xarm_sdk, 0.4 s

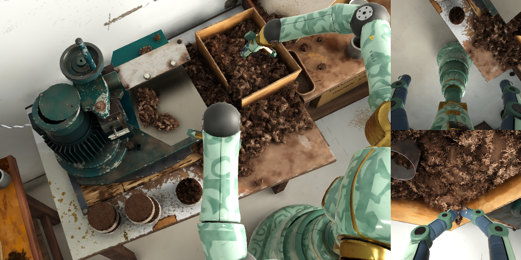R 433 -434 155, 50 -5 -87, 9 100 -1, 0, tips 0 -2 97, 0 9 97. L 358 4 465, 0 0 -100, 0 -100 0, 83, tips 0 50 96, 0 -49 97. Camera 264 283 1341, 17 -33 -93, -94 -33 -6
right.set_servo_cartesian([432.6, -433.8, 154.9, -179.6, 29.9, 174.9])
right.set_gripper_position(0)
right.move_thumb(0.0, -1.7, 96.6)
right.move_index(0.0, 8.8, 96.9)
left.set_servo_cartesian([358.4, 3.8, 464.9, -179.9, 0.1, 0.1])
left.set_gripper_position(850)
left.move_thumb(0.0, 49.7, 96.4)
left.move_index(0.0, -49.3, 96.7)

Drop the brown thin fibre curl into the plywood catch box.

right.set_servo_cartesian([430.9, -459.4, 137.3, -179.7, 29.9, 170.6])
right.move_thumb(0.0, 3.1, 94.5)
right.move_index(0.0, 1.3, 93.9)
left.set_servo_cartesian([358.1, 3.8, 464.9, -179.9, 0.1, 0.1])
